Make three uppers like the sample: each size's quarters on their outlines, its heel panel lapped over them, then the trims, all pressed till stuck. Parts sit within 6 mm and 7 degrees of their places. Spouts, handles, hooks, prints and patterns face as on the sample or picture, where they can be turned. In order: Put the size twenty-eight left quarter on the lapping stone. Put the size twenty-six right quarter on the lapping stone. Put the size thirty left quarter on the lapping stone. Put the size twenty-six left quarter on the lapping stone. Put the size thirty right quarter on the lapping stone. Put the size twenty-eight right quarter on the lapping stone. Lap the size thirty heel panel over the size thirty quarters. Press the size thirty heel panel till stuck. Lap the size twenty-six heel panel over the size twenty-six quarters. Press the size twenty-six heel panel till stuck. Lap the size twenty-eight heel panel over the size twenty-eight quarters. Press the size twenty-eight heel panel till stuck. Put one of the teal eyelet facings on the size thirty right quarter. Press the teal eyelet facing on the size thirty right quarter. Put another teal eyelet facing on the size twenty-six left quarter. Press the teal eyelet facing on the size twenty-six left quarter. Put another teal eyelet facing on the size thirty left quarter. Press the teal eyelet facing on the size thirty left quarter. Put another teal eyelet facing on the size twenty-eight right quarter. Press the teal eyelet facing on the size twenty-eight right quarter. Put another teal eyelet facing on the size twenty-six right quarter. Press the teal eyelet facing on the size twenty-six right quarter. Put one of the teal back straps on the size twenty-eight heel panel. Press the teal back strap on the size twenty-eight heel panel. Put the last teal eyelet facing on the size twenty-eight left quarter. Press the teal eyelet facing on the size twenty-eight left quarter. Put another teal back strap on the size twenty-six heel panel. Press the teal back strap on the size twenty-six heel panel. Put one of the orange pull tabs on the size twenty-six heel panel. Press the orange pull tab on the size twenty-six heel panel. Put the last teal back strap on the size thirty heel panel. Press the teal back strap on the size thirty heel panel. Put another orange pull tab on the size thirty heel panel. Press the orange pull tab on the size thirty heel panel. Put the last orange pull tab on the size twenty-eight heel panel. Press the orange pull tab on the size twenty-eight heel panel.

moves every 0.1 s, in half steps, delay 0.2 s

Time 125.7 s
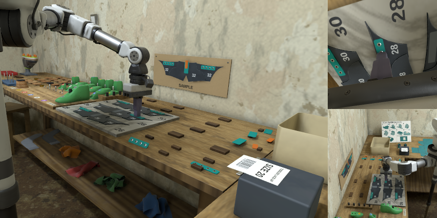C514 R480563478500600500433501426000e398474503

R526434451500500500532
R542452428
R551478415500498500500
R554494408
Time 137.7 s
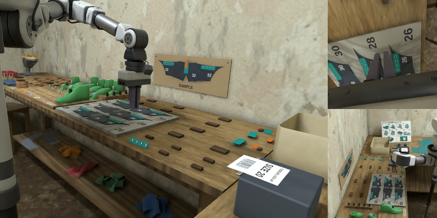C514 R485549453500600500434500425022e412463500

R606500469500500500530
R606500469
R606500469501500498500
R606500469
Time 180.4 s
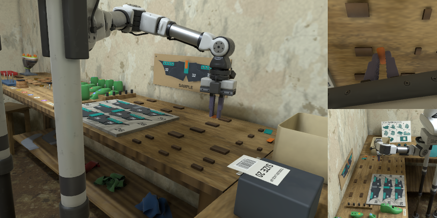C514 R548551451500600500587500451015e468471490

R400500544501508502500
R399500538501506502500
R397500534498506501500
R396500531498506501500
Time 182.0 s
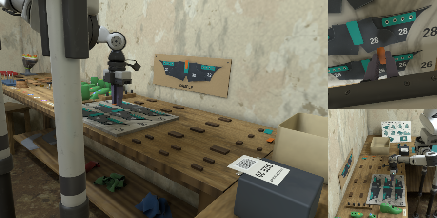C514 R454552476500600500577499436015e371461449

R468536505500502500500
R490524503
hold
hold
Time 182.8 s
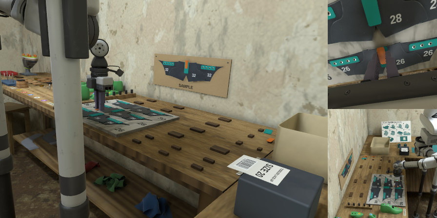C514 R443558477500600500575500434015e367464443

R502518499
R502516499
R500510500
hold
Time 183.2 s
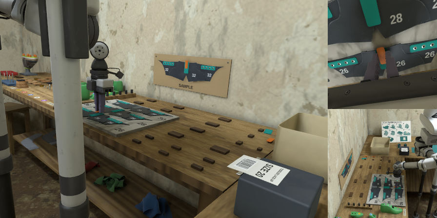C514 R443561477500600500575500434015e367466444

R500500500500500500510
R500500500500500500505
hold
hold
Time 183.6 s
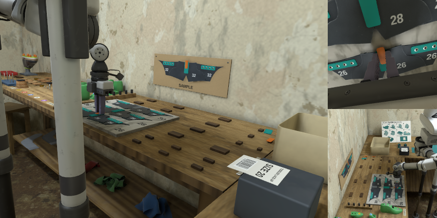C514 R443562477500600500575500434015e367466444

hold
hold
R500496500
R499488498
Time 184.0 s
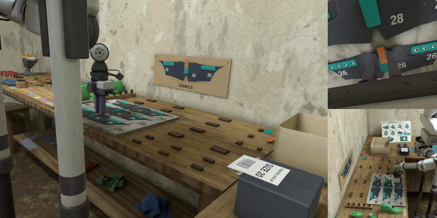C514 R443562477500600500575500434020e367466444

R498486499500500500480
hold
R500498500
hold
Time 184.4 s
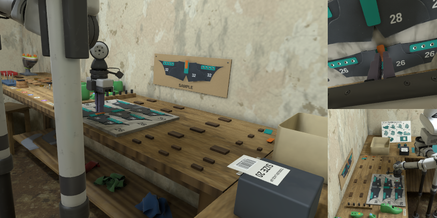C514 R443560477500600500575500434000e367465443

R500506500
R500514500
R500522500
R500526500
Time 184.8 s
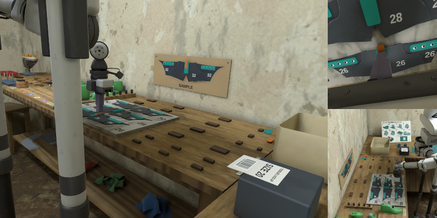C514 R443561477500600500575500434000e367465443

R500526500
R500526500
hold
R500526500500500500500
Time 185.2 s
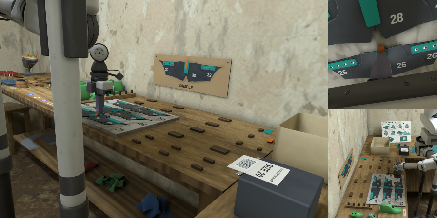C514 R443562477500600500575500434000e367466444

hold
hold
R500502500
R504476499499498498500e499492488
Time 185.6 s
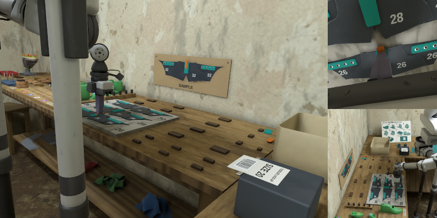C514 R443562477499600501575501434000e367466445

R529448498499492498500
R557434495500482500540
R585456493500474500540
R604484492500470500540
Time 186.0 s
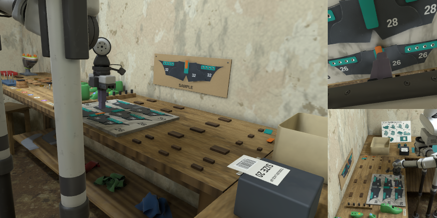C514 R449553476500600500579500439000e369462446

R609498491500466500540
R609500491500466500540
R609500491500466500535
R611500490500466500500
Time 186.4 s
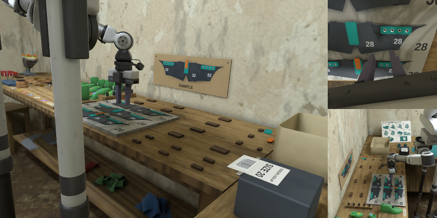C514 R472551475500600500592500460045e387462468

R611502488499466498500
R609502489499466498500
R609500491500464500500
R610500493502466499500
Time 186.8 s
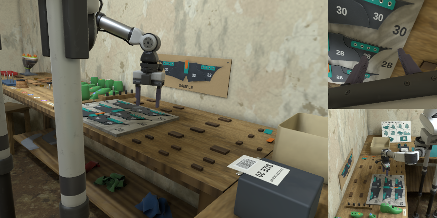C514 R493551472500600500598500481066e404463481

R609500491502466499500
R609500491499466498500
R609502491499466498500
R609502491502466499500
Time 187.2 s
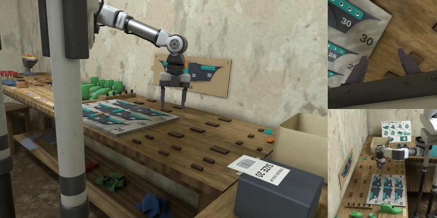C514 R520551470500600500599500510066e436465491

R609500491502466499500
R609500491500466500500
R610500493499466498500
R610500493501468498500
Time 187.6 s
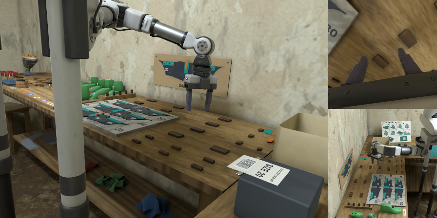C514 R544551468499600500594501535066e459468491

R609500491502468499500
R611500490502466499500
R611502490501466498500
R610502493501466498500
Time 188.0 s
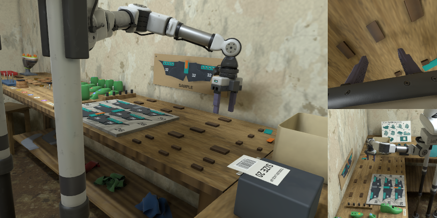C514 R568551466499600500582501557066e482472485

R610500493502466499500
R610502493502466499500
R606510492501468498500
R594522495501472498500
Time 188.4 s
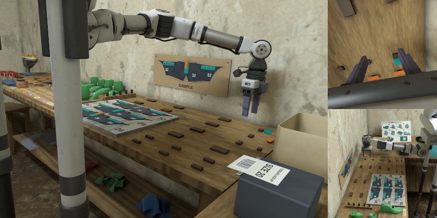C514 R592551464499600500564501576066e503477472

R560534498501482498500
R525540499
R507526502
R503508503500500500500
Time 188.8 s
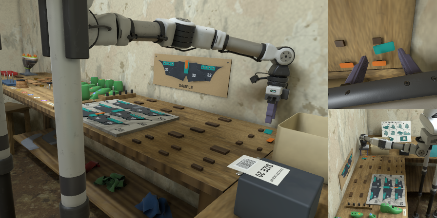C514 R605558462500600500553500585066e515485460

hold
hold
R498514501500498500500
R499528502500496500500
